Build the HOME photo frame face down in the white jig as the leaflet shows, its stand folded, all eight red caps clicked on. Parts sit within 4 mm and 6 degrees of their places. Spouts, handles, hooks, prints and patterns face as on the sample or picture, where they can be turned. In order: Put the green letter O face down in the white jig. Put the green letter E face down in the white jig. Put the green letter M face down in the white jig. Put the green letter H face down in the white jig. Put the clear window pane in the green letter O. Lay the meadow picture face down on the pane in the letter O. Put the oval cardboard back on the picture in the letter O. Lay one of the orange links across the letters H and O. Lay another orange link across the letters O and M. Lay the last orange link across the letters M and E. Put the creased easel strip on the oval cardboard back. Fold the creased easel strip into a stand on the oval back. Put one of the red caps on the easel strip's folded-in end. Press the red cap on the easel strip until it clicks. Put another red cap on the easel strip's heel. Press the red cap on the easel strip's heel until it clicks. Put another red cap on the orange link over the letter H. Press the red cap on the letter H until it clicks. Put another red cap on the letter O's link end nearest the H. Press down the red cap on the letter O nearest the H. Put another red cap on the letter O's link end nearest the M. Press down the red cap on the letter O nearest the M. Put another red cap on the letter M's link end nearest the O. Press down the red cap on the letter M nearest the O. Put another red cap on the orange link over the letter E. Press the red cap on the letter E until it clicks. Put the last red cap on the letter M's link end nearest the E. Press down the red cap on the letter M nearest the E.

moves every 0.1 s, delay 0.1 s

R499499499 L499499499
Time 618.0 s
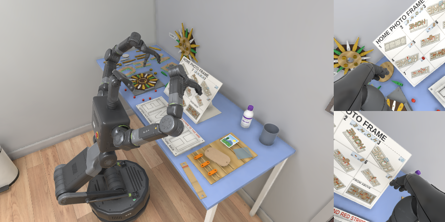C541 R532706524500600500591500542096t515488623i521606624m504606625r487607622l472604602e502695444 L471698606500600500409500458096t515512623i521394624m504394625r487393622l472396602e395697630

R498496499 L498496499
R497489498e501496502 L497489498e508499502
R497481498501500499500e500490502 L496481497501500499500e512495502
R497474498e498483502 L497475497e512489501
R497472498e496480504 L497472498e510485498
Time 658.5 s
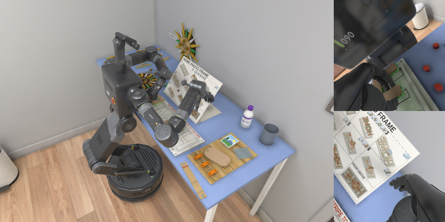C541 R550715510500600500563500577096t515488623i521606624m504606625r487607622l472604602e496700434 L471752568501600500586500551021t515473624i524436625m506436626r490457556l478458551e468701650

L500514500
L499511500
L499509500
L499506501
L499503501
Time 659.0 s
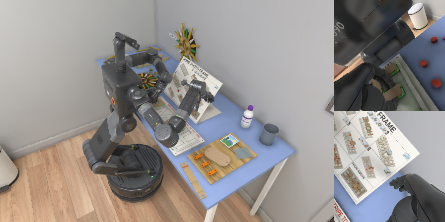C541 R550715510500600500563500577096t515488623i521606624m504606625r487607622l472604602e496700434 L471759568500600500586500550021t515473624i524436625m506436626r490457556l478458551e468706649

L499501501
hold
hold
Lt501482495m500508497
hold
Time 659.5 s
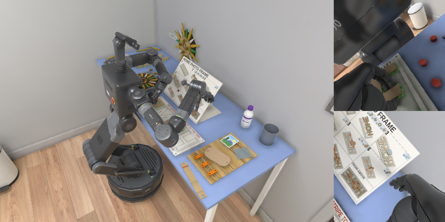C541 R550715510500600500563500577096t515488623i521606624m504606625r487607622l472604602e496700434 L471760568500600500586500550021t515473624i524436625m506436626r490457556l478458551e468706649

Lt500491498i499504499m500504499
Lt500501500i500501500m499500500
Li500499500m500499500
Lt500501500i500498500m500499500
Lt500501500i500497500m500498500
Lt500502500i500497500m500497500
Lt500504500i500495500m500494499r500500503l500501503
Lt500503500r500501504
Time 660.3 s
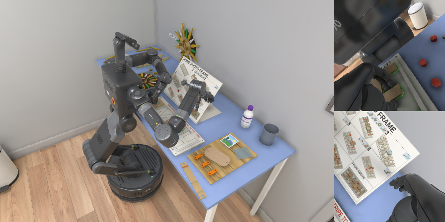C541 R550715510500600500563500577096t515488623i521606624m504606625r487607622l472604602e496700434 L471760568500600500586500550028t515476625i524433626m506433626r490457556l478458551e468706649

Lt500501500r500502507l501502506
hold
Lr500500503l500500503
Lr500500502l500500502
L500496500r500500502e501494499
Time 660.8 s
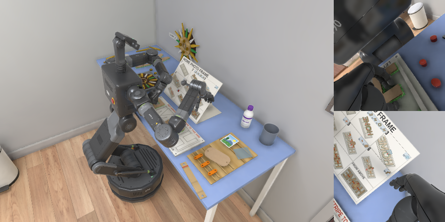C541 R550715510500600500563500577096t515488623i521606624m504606625r487607622l472604602e496700434 L471760568500600500586500550034t515478624i524429626m506428625r490459563l478460557e468706649

L500490500
L499482501r500500502l501500501
L499476501
L499473501
L499475501
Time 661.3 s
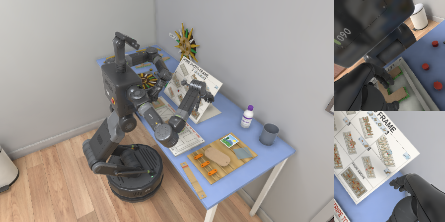C541 R550715510500600500563500577096t515488623i521606624m504606625r487607622l472604602e496700434 L471752568500600500586500550034t515478624i524429626m506428625r490459566l479461559e468702649

L499482501
L500491501
hold
hold
hold
L499500512500496500500t500505500i500495500m500495500e492496511
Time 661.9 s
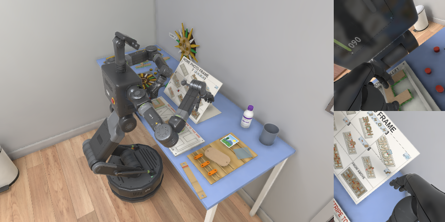C541 R550715510500600500563500577096t515488623i521606624m504606625r487607622l472604602e496700434 L471746568500600500586500550034t515478624i524429626m506428625r490459566l479461559e468699649

L500500525500492500500t500511500i500489500m500490500
L501500539500487500500t500516500i500485500m500485500
L501500546500484500500t500517500i500483500m500483500
L502500552500481500500t500518500i500483500m500483500e454500543
L503500556500478500500e447498542
